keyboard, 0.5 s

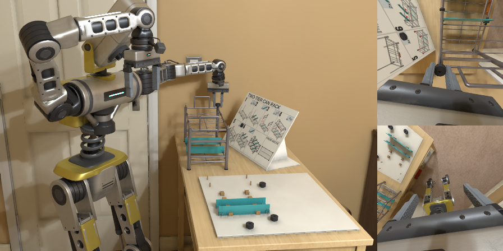R -134 266 1170, 0 100 0, -56 0 -83, 110. L 163 535 2010, 3 100 0, -99 2 14, 25. Base. Camera 742, 0 31 95, 100 -1 0

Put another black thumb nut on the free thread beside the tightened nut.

L> z21
